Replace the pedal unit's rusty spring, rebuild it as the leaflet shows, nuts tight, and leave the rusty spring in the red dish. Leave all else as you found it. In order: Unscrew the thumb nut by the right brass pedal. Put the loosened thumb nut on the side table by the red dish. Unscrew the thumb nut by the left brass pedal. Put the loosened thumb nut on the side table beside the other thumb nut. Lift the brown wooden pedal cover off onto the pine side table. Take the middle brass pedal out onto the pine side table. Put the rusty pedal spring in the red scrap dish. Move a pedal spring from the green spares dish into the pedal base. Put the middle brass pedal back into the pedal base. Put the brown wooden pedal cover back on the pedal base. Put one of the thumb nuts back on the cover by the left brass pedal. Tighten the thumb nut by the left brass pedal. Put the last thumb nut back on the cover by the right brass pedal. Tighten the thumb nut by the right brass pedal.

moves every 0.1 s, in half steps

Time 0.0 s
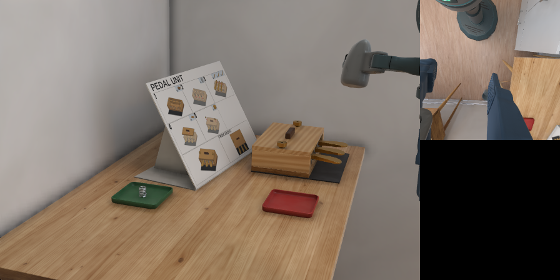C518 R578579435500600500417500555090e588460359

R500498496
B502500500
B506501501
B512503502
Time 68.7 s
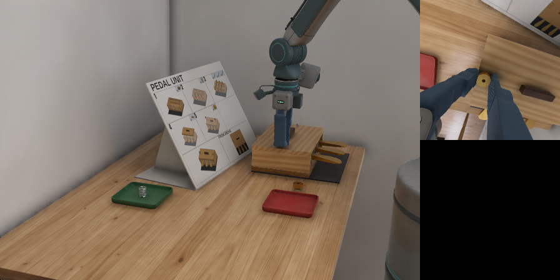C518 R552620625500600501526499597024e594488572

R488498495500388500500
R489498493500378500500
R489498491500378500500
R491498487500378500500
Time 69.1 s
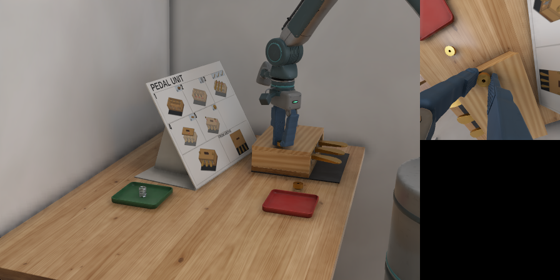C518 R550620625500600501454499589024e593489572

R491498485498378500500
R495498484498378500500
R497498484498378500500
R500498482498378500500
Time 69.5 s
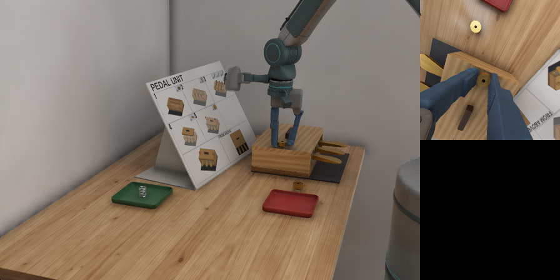C518 R549620622500600502400500508024e592488571

R504498482498378498500
R505498484498380498500
R507498485498380498500
R511498487500380498500
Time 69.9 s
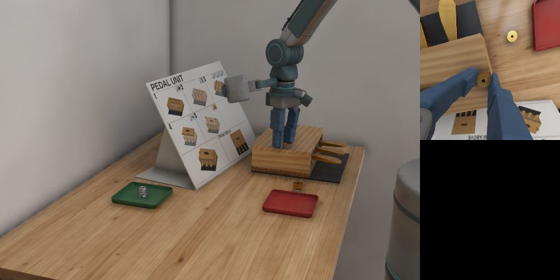C518 R550620620499600501431500427024e592487570

R513498489500378498500
R513498493500378496500
R514496495500380496500
R512496497500380496500
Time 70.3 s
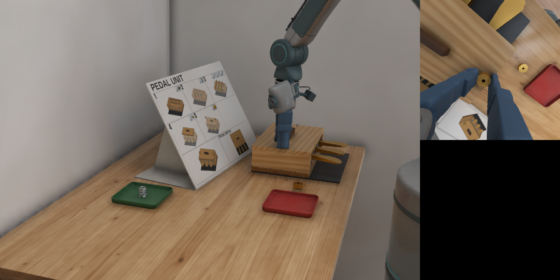C518 R552620619499600501514501401024e594486569

R512496501500380496500
R512496503500380496500
R510496505502378498500
R507496507502378498500
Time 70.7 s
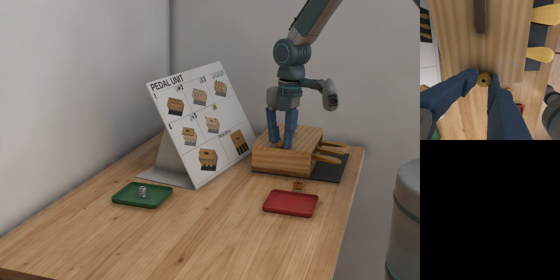C518 R554620621499600500586501449024e595486570

R505496508502382498500
R501496506502396498500
R500496504502418498500
R500496502502452498500
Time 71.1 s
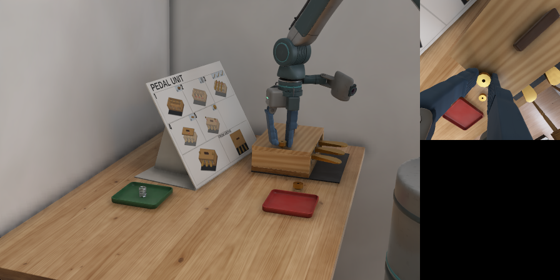C518 R555620623500600500598500522024e595486571

hold
R500496496502498500500
hold
hold
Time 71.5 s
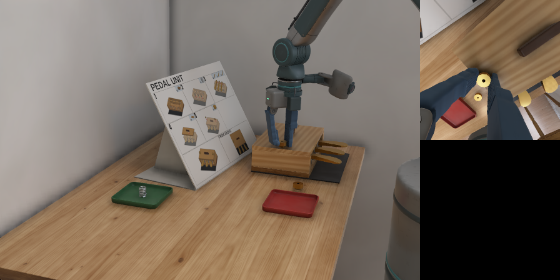C518 R555620623500600501596500529024e595486571

R500496498
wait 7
R500498498500500500512
hold
hold
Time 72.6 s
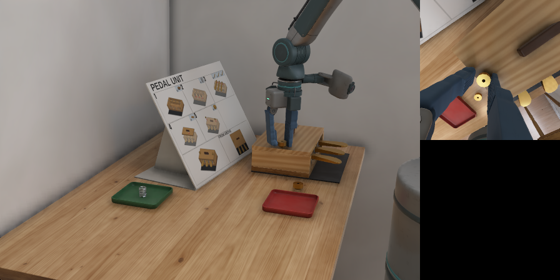C518 R555620623500600501596500529036e595487572

hold
hold
R504496496500504500500
R508492497500512500500
R509492491502544502500
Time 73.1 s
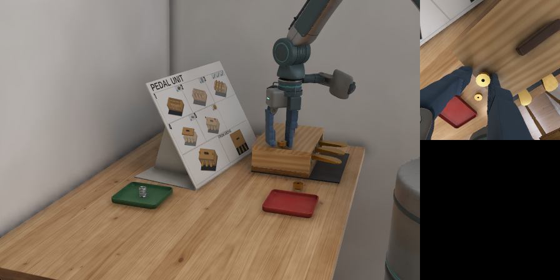C518 R555620623500600501597500525036e595486571

R505494484502586502500
R500496480500612500500
R496496482498620500500
R493498483498622502500
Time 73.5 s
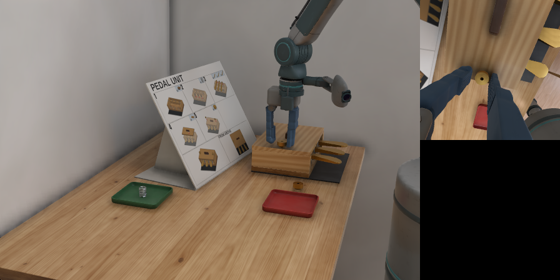C518 R555619620500600501593500464036e595485570

R489498485500622502500
R487498487500620502500
R485498491500620502500
R484498495500622502500
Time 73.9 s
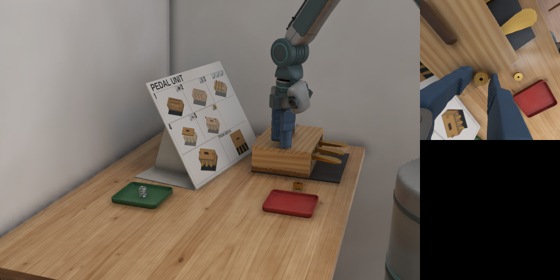C518 R552620618500600501519501402036e594485568

R484496499500622502500
R484496503500620502500
R485496507500620502500
R489498509500620502500
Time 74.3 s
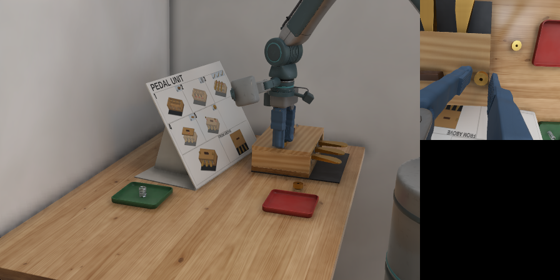C518 R549619618501600501445501417036e592487569

R491498511502620502500
R495498514502620502500
R499496516502620502500
R503496514502622502500
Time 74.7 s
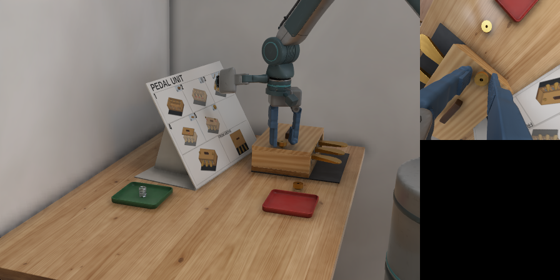C518 R547619622500600500400500491036e592488571

R505498512502622500500
R509498513502620500500
R513498511502620500500
R515496507502620500500
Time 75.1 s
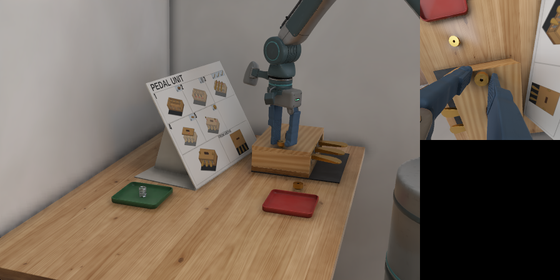C518 R549620625500600500439500579036e593489572

R518496504502620500500
R518496500500620500500
R518496496500620500500
R513500493500594500500
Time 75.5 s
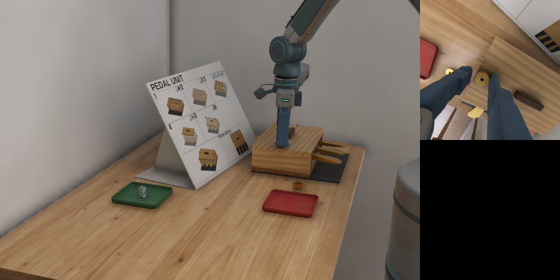C518 R552619626499600500512500599036e595488573

R505502490500554498485
R501502492500522498500
hold
hold
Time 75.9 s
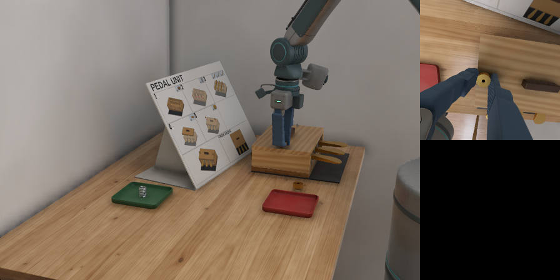C518 R553620625500600501548499588024e594488572

hold
R500496496500480500500
R496496498500448500496
R492496497500416500500
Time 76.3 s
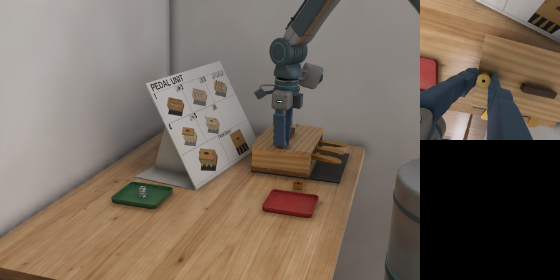C518 R553620625500600501538499592024e594488572

R490496497500392500500
R488496495500382500500
R489496491500378500500
R491496489500378500500
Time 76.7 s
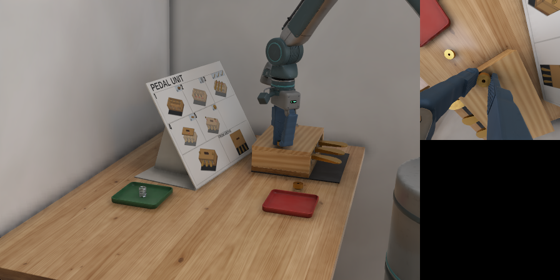C518 R550620625500600501451499587024e593489572

R493496487500378500500
R495496486500380500500
R497496484498380500500
R499496484498380498500
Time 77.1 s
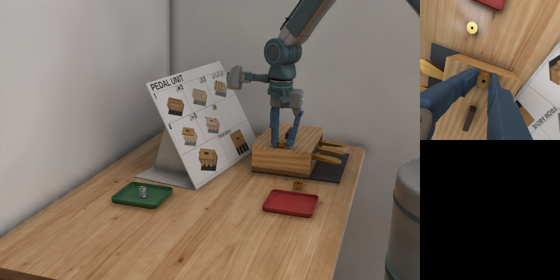C518 R549620623500600502404499528024e592488571

R501496484498380498500
R505496484498380498500
R507496485498378498500
R509496487498378498500
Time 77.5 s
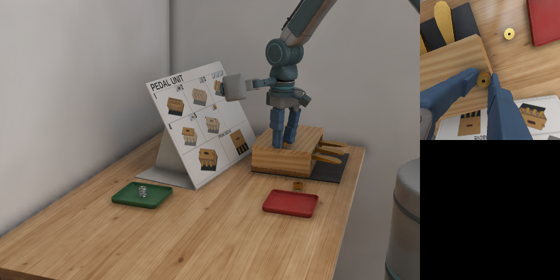C518 R549620620499600501425500434024e593487570

R511496489500380498500
R513496491500380498500
R514496495500380496500
R514496497500380496500
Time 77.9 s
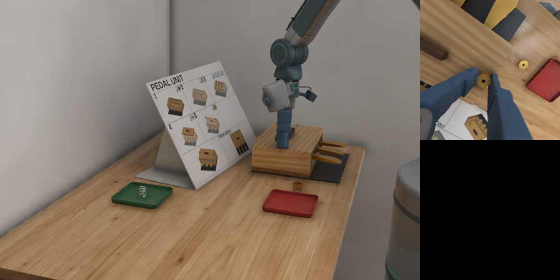C518 R551620619498600501494501400024e594486569

R514496499500378496500
R512496503502378496500
R510496505502380496500
R507496507502380496500
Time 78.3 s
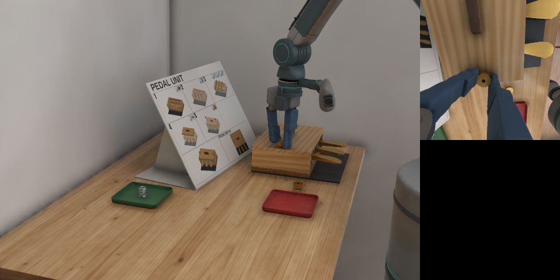C518 R554620620499600500581501441024e595485570

R505496506502378498500
R503496506502388498500
R501496506502406498500
R500496502502438498500
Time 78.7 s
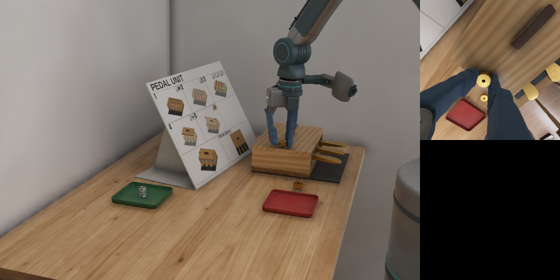C518 R555620623500600500598500517024e595486571

R500496498502472500500
hold
hold
R500498498500500500500
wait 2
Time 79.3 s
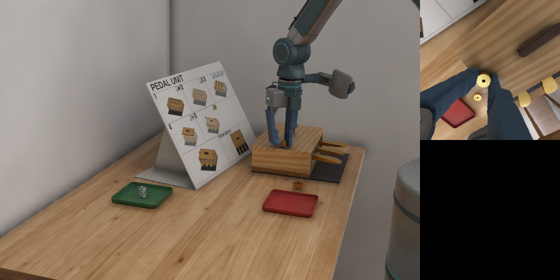C518 R555620623500600501595500530024e595486571

hold
hold
R500498498500500500500
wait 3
R500498498500500500512
hold
hold
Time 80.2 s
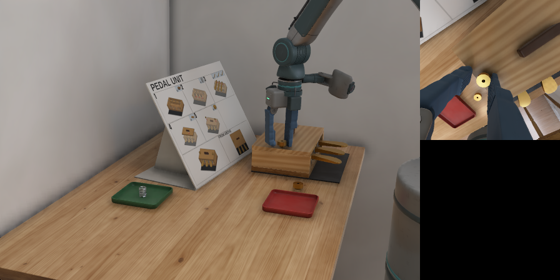C518 R555620623500600501595500530036e595487571

hold
R502496496500502500500
R506492497500510500500
R511490493500530500500
R509492487500570500500
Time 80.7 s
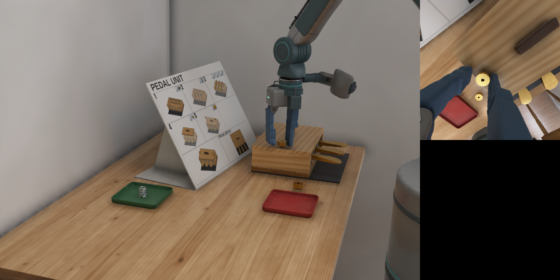C518 R555619623500600501598500520036e596486571

R504496482500604502500
R496498482500620502500
R494498481500622500500
R489498483500622500500
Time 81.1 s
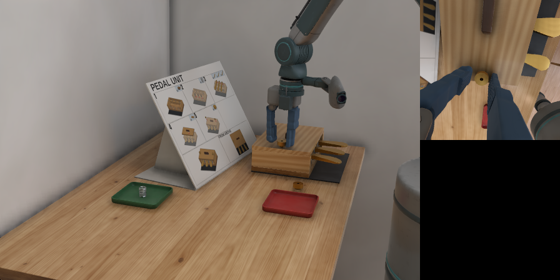C518 R555619620500600501587501451036e595485569

R487496485500620502500
R487496491500620502500
R484498495498620502500
R484498497500622502500
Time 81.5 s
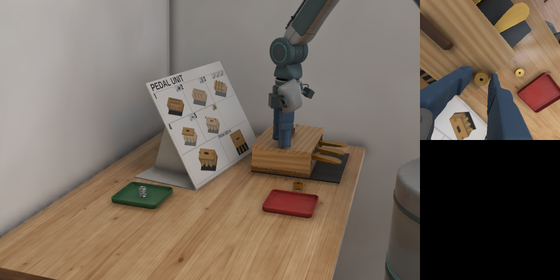C518 R552619618501600501506501400036e594485568

R484498501500622502500
R486496505502620504500
R487498509502620504500
R489498511502620502500
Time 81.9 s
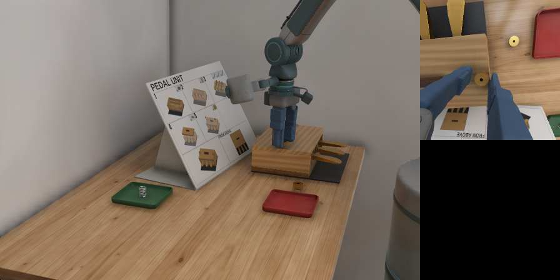C518 R549619619500600501434501425036e592487569

R493498511500620502500
R497496514500620502500
R501496516502620502500
R505496514502620500500
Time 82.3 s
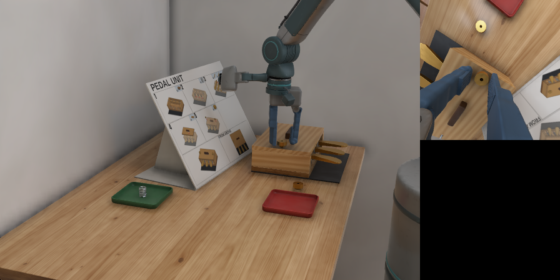C518 R548619623500600500401500515036e592488571

R509496513502620500500
R511496511502622500500
R515498507502622500500
R516498505502620500500
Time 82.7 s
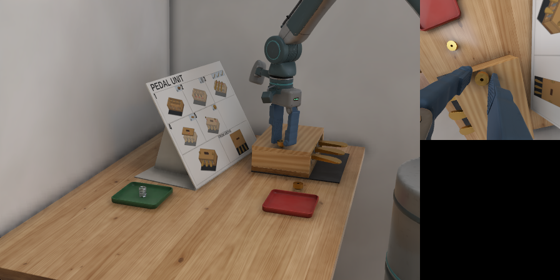C518 R550619626500600500450499587036e593489572

R518498502500620500500
R518496498500620500500
R516498495500608500500
R509500491502570500500
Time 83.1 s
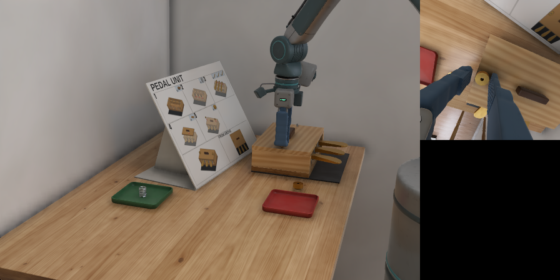C518 R553619626499600501533500594036e595488573

R503502490500534498485
R499500492
hold
hold
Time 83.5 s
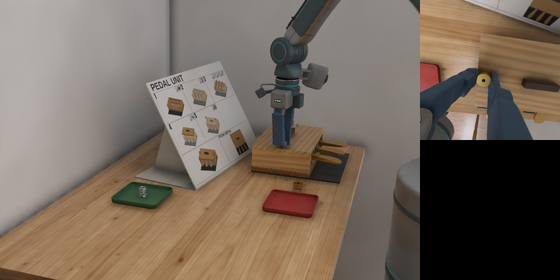C518 R553620625500600501547499588024e594488572

R500498498500490500500
R496498498500462500496
R494498499500430500500
R490498497500402500500
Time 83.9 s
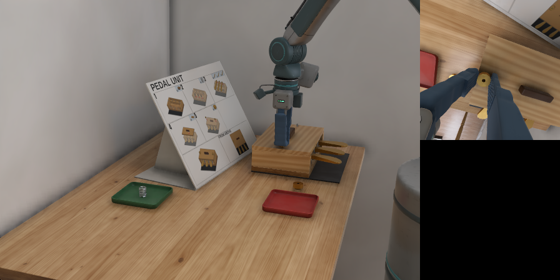C518 R552620625500600501522499597024e594488572

R488498495500386500500
R489498493500380500500
R489498491500380502500
R491498487500380502500
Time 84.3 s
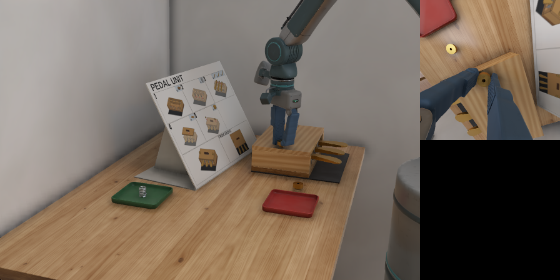C518 R550620625501600501440499580024e593488572

R493498485500380500500
R495498484498380500500
R498498482498380500500
R502498482498380500500
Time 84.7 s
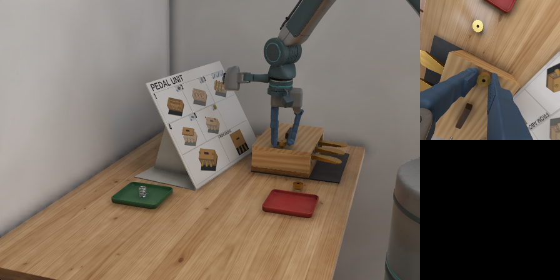C518 R549620623500600502401500515024e592488570

R504498482498380498500
R508498483498380498500
R509496485498378498500
R511496487498380496500
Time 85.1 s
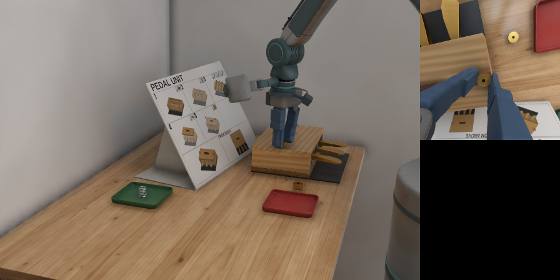C518 R550620620499600502434500424024e593486569

R513496489498380496500
R515496493500380496500
R514496495500380498500
R514496499500380496500
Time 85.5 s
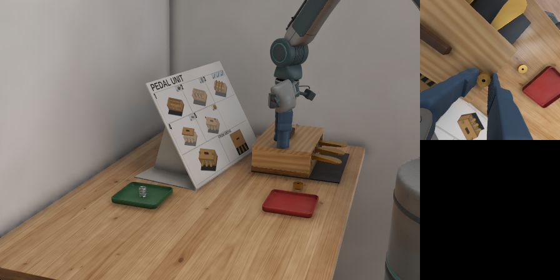C518 R552620619499600501517501402024e594485569

R514496501500378496500
R512496505502378496500
R509496507502380498500
R507496509502380498500
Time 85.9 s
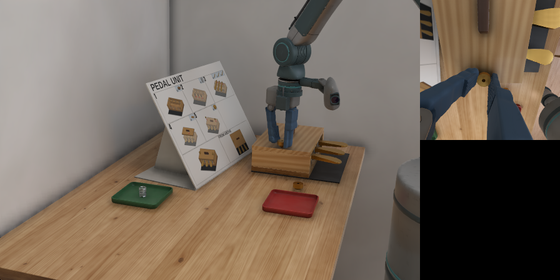C518 R554620620499600500582501443024e595485570

R505496508502384498500
R503496508502400498500
R501496506502426498500
R500494502502462500500
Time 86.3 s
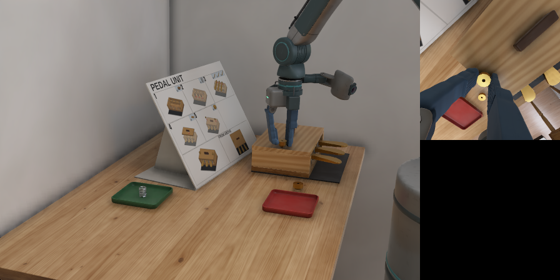C518 R555620623500600501597500522024e595486571

R500492498502488500500
hold
R502496498500500500500
hold
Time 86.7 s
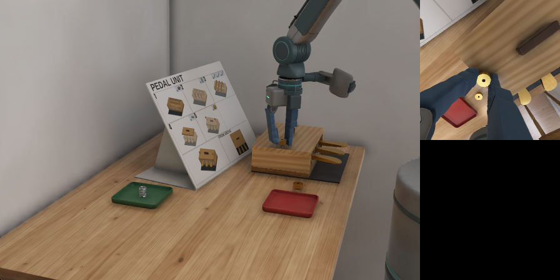C518 R555619623500600501596500528024e595486571

hold
R500490498
R499482494500502500500
R494472479500508500500
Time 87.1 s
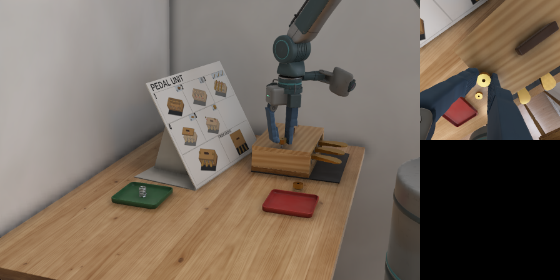C518 R555618623500600501596500527024e596485570

R489468461500514500500
R485482446500516500500
R483506444500516500500
R484542448498518500500
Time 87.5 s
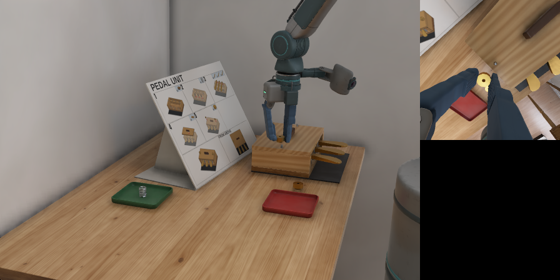C518 R552615613500600502599500516024e595481564

R488568457498522502500
R488586459498524502500
R489586459500524502500
R491570465500520502500
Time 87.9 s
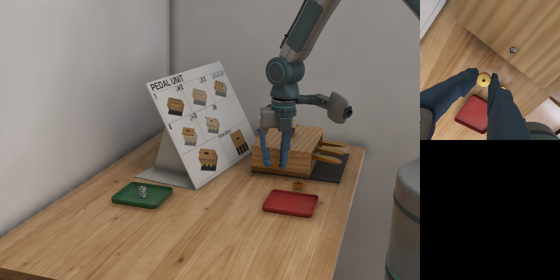C518 R549632605500600500600500499024e587489567

R494548475500514500500
R499530488500508500500
R501520494
hold
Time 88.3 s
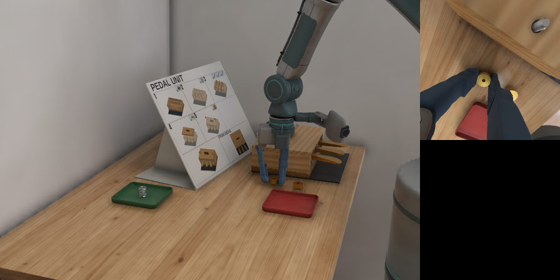C518 R548640602500600500600500492024e583494569

R500500498
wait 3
R502498498500500500510
R502498498500500500509
hold
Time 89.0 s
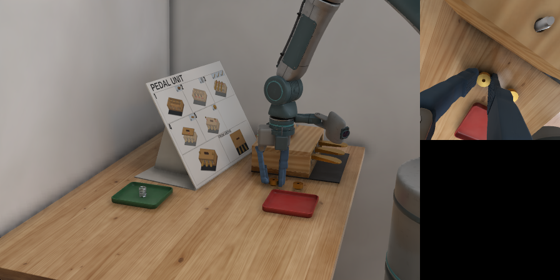C518 R548641602500600500600500492024e582494569

hold
R500496496
R502480496
R506458499500500500496
